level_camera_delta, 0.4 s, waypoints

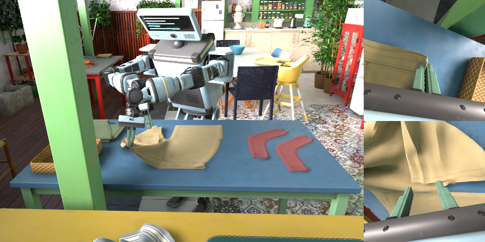R -175 567 1317, 20 96 -20, 2 20 98, 48. L -235 552 1084, -10 92 -38, -99 -12 -4, 3. Base. Camera 663, -1 38 92, 100 2 0

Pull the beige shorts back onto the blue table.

R509509487498508498500 L500500500500500500497 B500500500
